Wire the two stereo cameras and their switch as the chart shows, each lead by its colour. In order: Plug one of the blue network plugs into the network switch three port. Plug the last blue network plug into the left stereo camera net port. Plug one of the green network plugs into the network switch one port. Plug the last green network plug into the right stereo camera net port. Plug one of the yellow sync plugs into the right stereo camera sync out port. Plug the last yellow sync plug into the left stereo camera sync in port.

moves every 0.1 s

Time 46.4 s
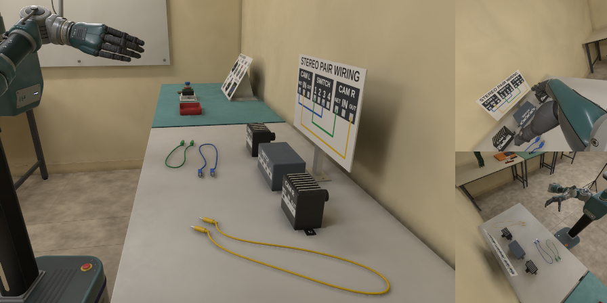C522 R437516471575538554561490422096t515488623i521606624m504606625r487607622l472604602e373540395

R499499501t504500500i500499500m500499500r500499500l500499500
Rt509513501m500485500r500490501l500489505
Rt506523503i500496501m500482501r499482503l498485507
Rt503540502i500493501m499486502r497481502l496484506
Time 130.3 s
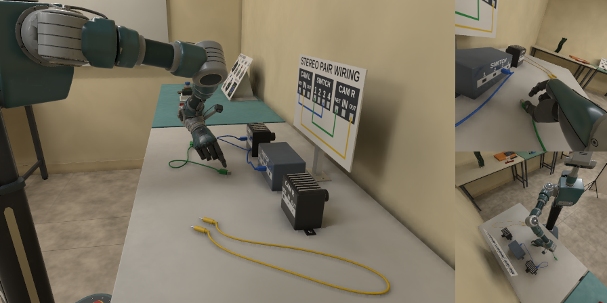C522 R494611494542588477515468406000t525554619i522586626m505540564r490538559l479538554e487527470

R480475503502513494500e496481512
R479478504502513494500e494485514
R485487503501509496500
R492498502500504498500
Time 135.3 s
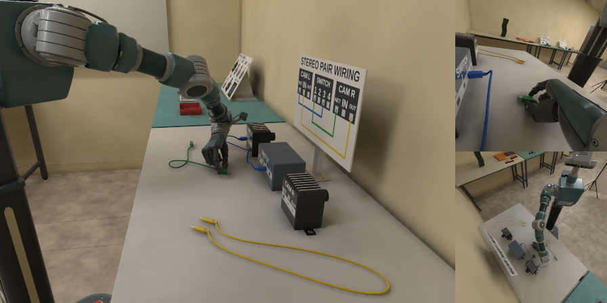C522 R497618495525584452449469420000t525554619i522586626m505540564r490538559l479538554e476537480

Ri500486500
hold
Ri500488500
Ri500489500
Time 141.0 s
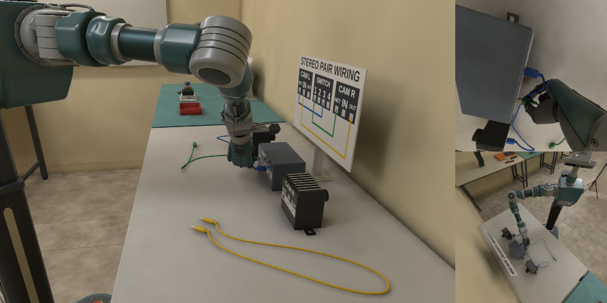C522 R519604495522537590487593465000t523550620i523572628m505540564r490538559l479538554e497514398

Rt503509498
Rt503510496
Rt502511495
hold
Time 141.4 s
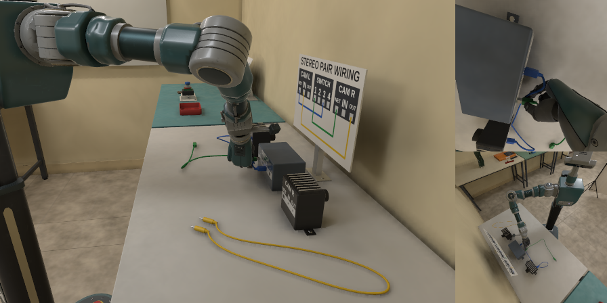C522 R518604495522537590487593465000t523551621i523573628m505540564r490538559l479538554e497514398

hold
hold
hold
hold
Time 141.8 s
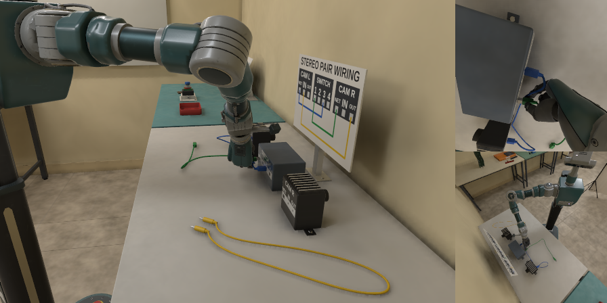C522 R519604495522537590487593465000t522552621i523574628m505540564r490538559l479538554e497514398

R498499501
R497499500
R498499499503502501500
R498499498506504504500
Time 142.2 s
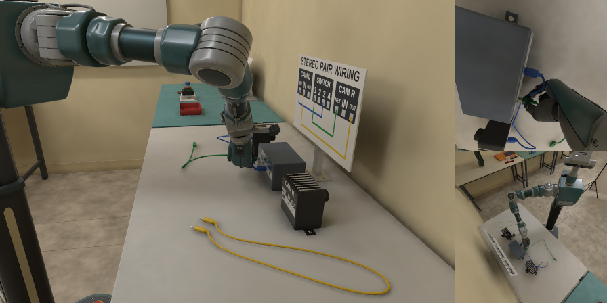C522 R519604495524535591485594468000t522552621i523574628m505540564r490538559l479538554e497514398

R498499498508504505500
R498499498507504504500
R500499499505503502500
R502499500502501501500e499505499
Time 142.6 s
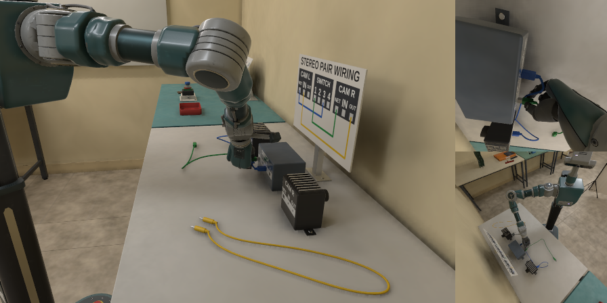C522 R519604495527528592479595477000t523552621i523574628m505540564r490538559l479538554e496515395

R502500501
R502500501
hold
hold
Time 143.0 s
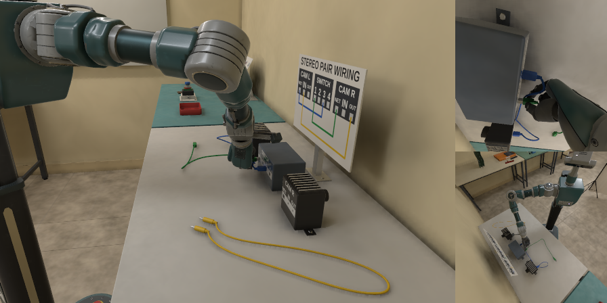C522 R519604495526528592479595477000t521552621i523574628m505540564r490538559l479538554e496515395

R501499501
hold
hold
R499499501
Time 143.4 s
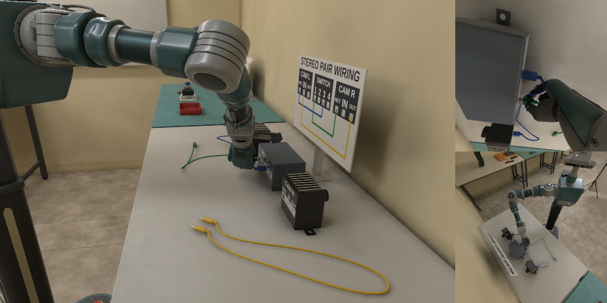C522 R520604495526528592478595477000t521553621i523574628m505540564r490538559l479538554e496515395

R497499501
R497499501500502500500
R498500501500503501500
R500499501
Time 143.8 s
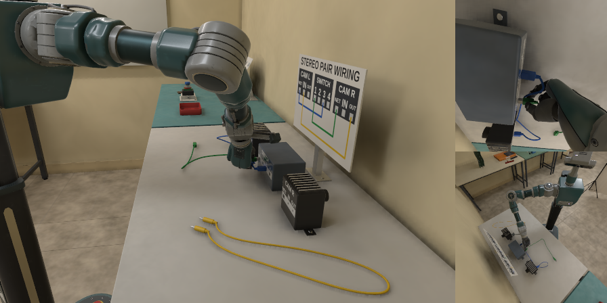C522 R519604495528529592477595477000t521552621i523574628m505540564r490538559l479538554e496516395

R502499502
R503499502
hold
R502499502
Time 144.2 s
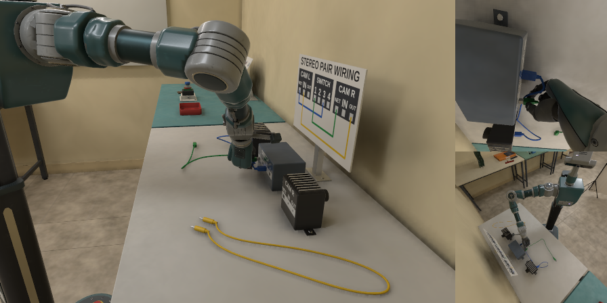C522 R520604495528529591476594477000t520553621i523574628m505540564r490538559l479538554e496516395

R502499502
hold
hold
R500499501
R498499501501501499500
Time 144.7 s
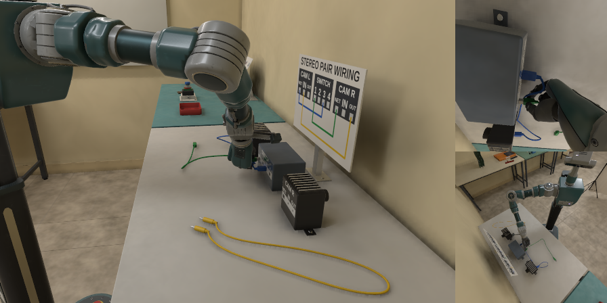C522 R520604495528529591476594477000t520553621i523574628m505540564r490538559l479538554e496516395

R497498500501504500500
R498497499501506501500
R501497499
R503498500
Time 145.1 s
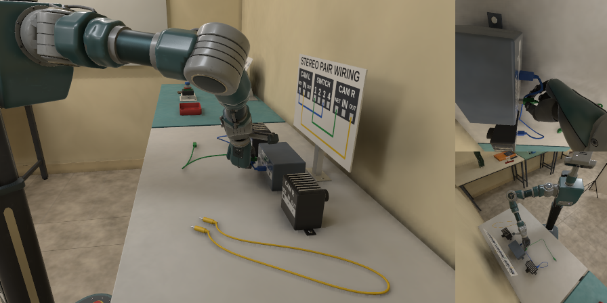C522 R520603494533528590474594480000t522553621i523574628m505540564r490538559l479538554e495516394

R503498501
R502498502
R502499502
R502499502
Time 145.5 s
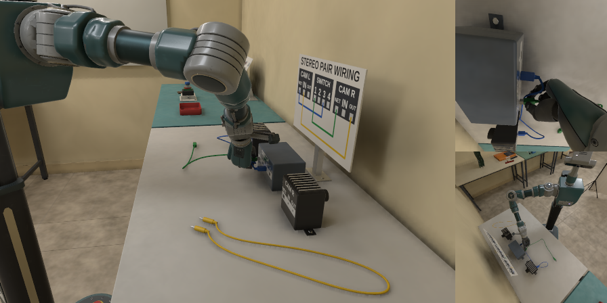C522 R521603494533529590474594480000t521553621i523575628m505540564r490538559l479538554e495516395

hold
hold
R500499501
R497499501500502499500
R496501503501507500500
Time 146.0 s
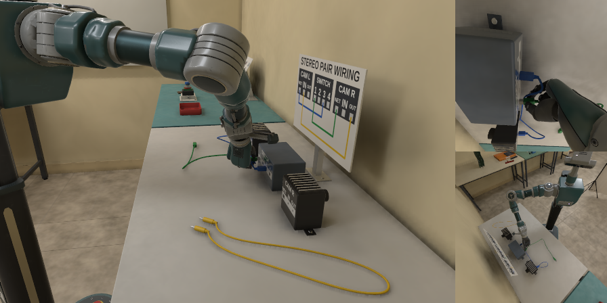C522 R520603494535529589474594480000t522553621i523575628m505540564r490538559l479538554e495516394

R496502505501512500500
R499501505501510499500
R502499503
R504499501
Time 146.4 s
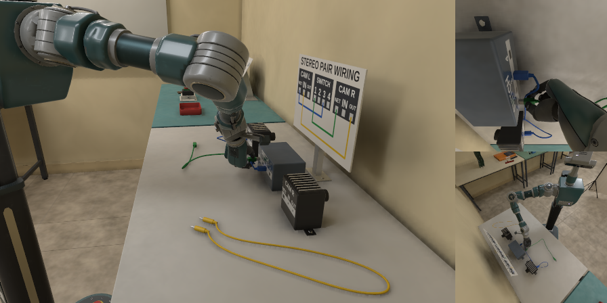C522 R520604496545528585472595484000t521553621i523575628m505540564r490538559l479538554e495520395

R504499501
hold
R503499502
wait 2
R501499501
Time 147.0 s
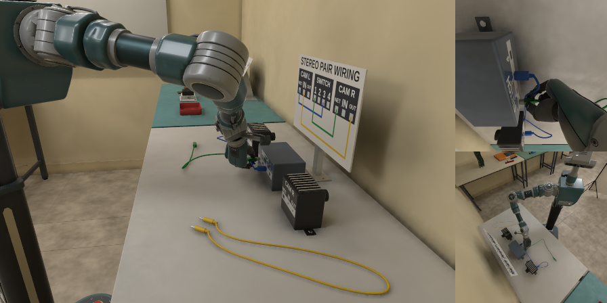C522 R520604495545528585472595484000t521554620i523575628m505540564r490538559l479538554e495519395

R499499501
R499497499500503500500
R500495497500505500500
R502496497
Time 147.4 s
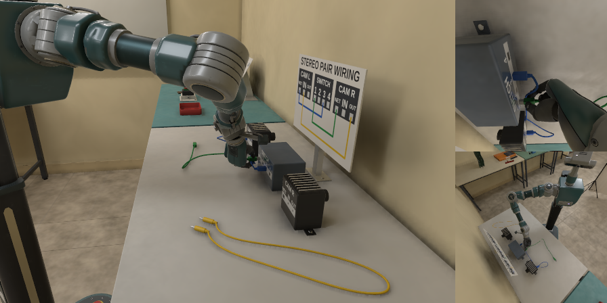C522 R520603495548528583471594485000t522553621i523575628m505540564r490538559l479538554e495520394

R503498498500502499500
R503499500
R503499501
hold
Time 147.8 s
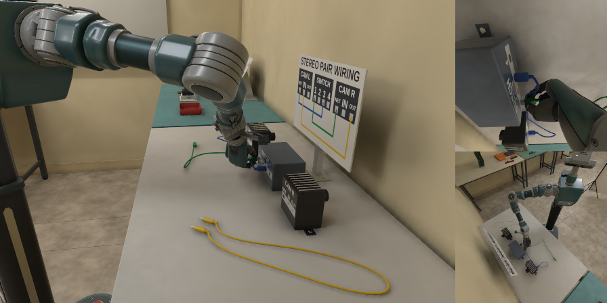C522 R521603494550528582471595485000t522553621i523575628m505540564r490538559l479538554e495520394

hold
hold
hold
hold
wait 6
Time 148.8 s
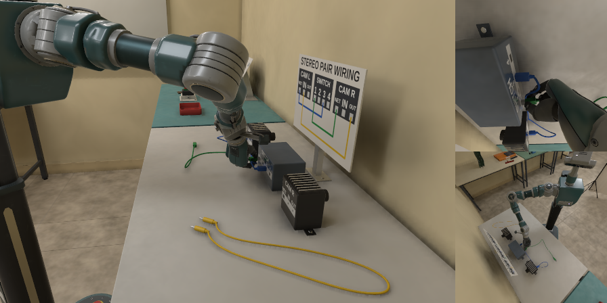C522 R522603494550528582471595485000t523553621i523575628m505540564r490538559l479538554e495520394

hold
hold
R501498503497500499500
R502498505495500499500e504496509
R502499505498499499500e503497507
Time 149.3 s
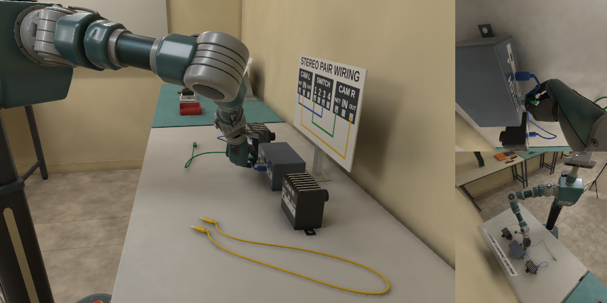C522 R522603494550530581471594483000t523553620i523575628m505540564r490538559l479538554e495519396

R504499504503499500500e501498502
R506499502506500500500
R506499502506500500500
R505498502502500500500
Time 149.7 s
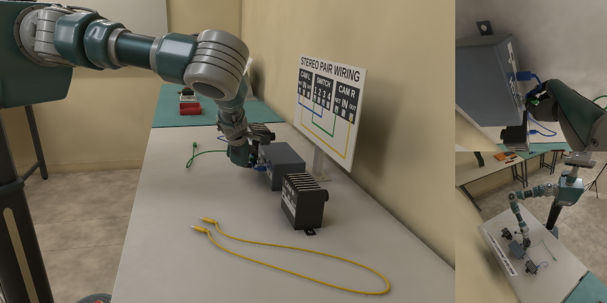C522 R522603495549527583470595487000t522554620i523576628m505540564r490538558l479538554e495519395

R505498503498500499500
R505498505494500498500
R505498505493500497500t508507496m501500499
R505498504497500498500t512506496
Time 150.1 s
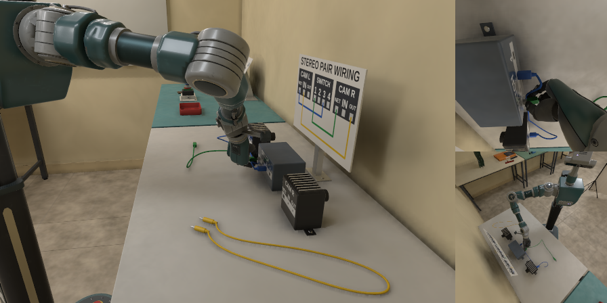C522 R523603495549532581471594481000t522554620i523576628m505540564r490538558l479538554e496518397

R505499503502500499500t514506496m501499499
R506499502507500500500
R506499500508500500500t505507496i499485498m500499500
R506499500503500499500t502506497m499500501
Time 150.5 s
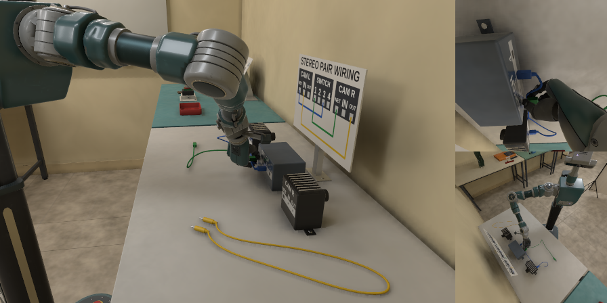C522 R523603496549527583470594487000t530555619i523576628m506539563r490537558l479538554e495519396

R506498501497500498500
hold
R505498503
hold
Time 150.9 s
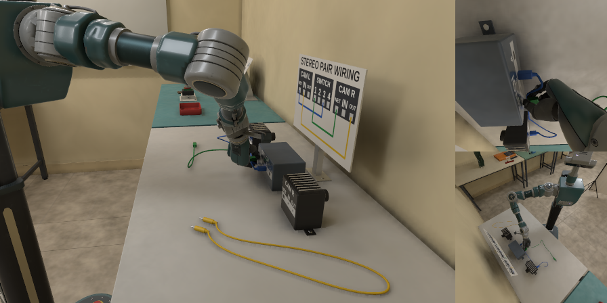C522 R523603495549530582470594484000t529555619i522576628m505539564r490538559l479538554e496519396

hold
hold
hold
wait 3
Rt501506497m500501500
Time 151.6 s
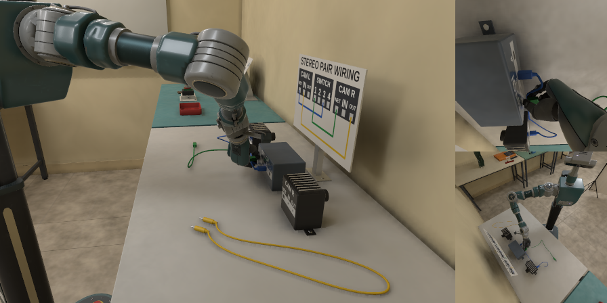C522 R523603495549530582470594484000t529555619i522576628m505539564r490538559l479538554e496519396

R504499502t500506497m500502500
R498499500497501498500m501502501
R491500498494502499500
R487501497489502500500
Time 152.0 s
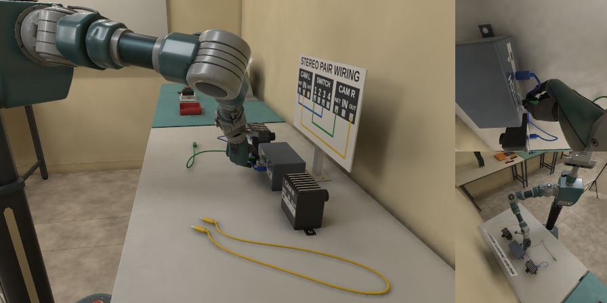C522 R522603495550533580471594480000t529554620i523575628m506541564r490538559l479538554e496519396

R486500496484503500500t499509496i499486498m500499501
R487500496481503501500
R489500496481504501500
R490501497481504502500e507496525
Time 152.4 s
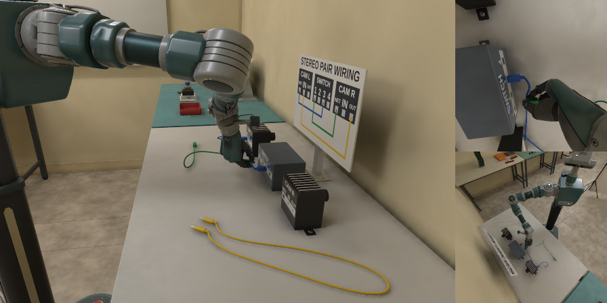C522 R518604493553551568468586459000t529553620i523575628m506540565r490538558l479538554e498518403

R491500498481504502500e507496528
R492500498481504502500e506497530
R492501498481504503500e505499532
R492500499481504503500e504499533
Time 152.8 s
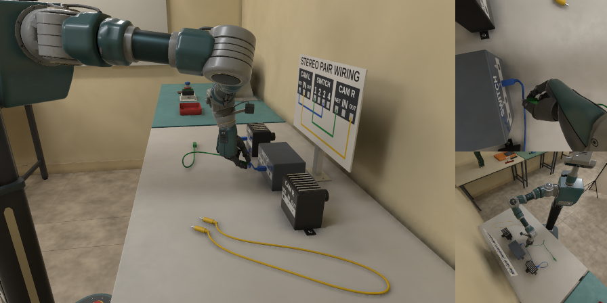C522 R514606491554571545462568438000t529553621i522575628m506540565r490537558l479538554e500517415

R492500499481504503500e503499534
R492501499481504503500
R493501498481504503500
R493501499481504503500
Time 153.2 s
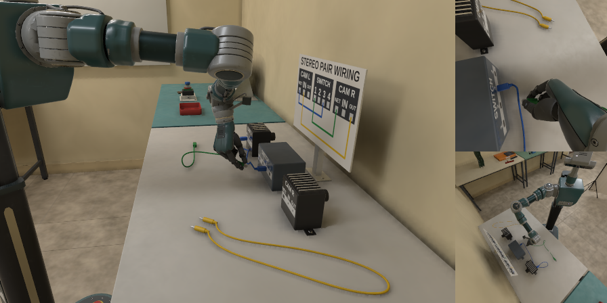C522 R512606489552582524457550425000t530553621i522574628m506540565r490538558l479538554e501517429

R493501499481504504500
R493502499482504504500
R493502498482504504500
R493502498482504504500
